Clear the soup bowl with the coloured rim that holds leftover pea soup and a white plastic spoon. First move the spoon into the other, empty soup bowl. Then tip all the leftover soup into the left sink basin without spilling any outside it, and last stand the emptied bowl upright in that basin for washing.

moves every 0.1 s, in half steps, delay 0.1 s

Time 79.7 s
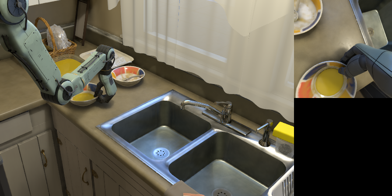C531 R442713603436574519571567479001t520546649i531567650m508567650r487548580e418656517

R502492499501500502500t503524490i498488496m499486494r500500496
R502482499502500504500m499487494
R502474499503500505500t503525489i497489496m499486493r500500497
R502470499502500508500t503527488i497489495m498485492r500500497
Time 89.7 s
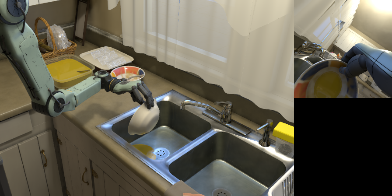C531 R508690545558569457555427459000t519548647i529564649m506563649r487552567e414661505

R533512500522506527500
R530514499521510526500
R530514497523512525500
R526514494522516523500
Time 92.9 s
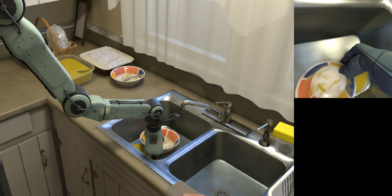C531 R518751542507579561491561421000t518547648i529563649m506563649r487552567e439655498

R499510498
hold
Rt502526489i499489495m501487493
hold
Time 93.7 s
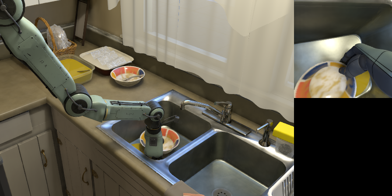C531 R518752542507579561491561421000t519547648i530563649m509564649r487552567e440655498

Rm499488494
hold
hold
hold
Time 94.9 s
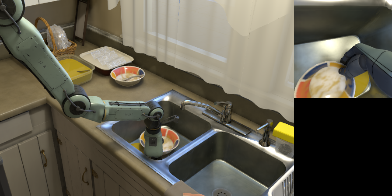C531 R517750540507579561491561422003t519544649i530566649m509566649r487552567e438656497

R497460484t501489499i501512500m499511500r500499506
R499444489t501488500i501514501m499512500r500499507
R500428496t501489500i501513500m499512500r500499507
R501416502t500489501i500512501m500512501r500499506
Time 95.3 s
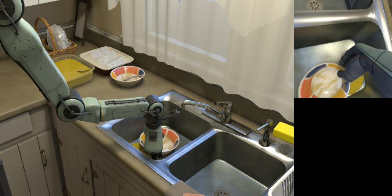C531 R517740537507579561491561422027t519533648i530579650m509578649r487550574e434658494

R501408506t500489500i500512500m500512500r500498505
R499406507t500489500i500512500m500511500
R502408508t500489500i500512500m500511500
R502414508t500488500i500511500m500511500
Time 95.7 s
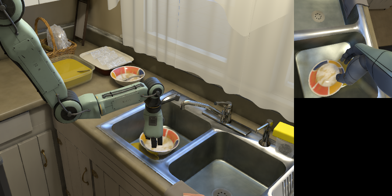C531 R517717538508579561491561421058t519518649i531596650m509594650r487548579e432658494

R501436506t500488500i500511500m500511500
R500460504t500489500i500510500m500510500
R502480504i500506500
Ri500502500
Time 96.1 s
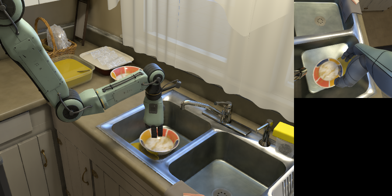C531 R517707539507579561491561422083t519505649i531608650m509607650r487548579e434658495

Rt500499500
R500500500
hold
hold
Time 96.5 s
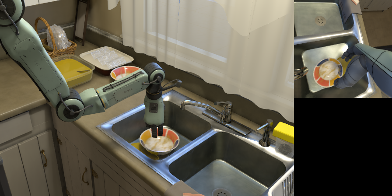C531 R517707539507579561491561422085t519504649i531608650m509608650r487548579e434658495

hold
hold
hold
hold
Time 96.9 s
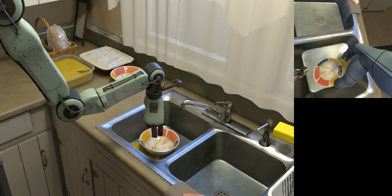C531 R517707539507579561491561422085t519504649i531608650m509608650r487548579e434658495

hold
hold
hold
hold
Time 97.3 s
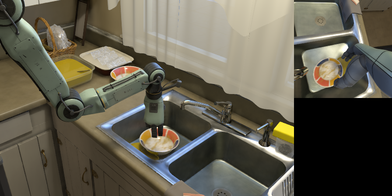C531 R517707539507579561491561422085t519504649i531608650m509608650r487548579e434658495

hold
hold
hold
hold
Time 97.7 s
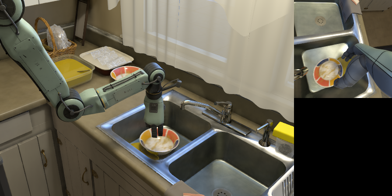C531 R517707539507579561491561422085t519504649i531608650m509608650r487548579e434658495

done
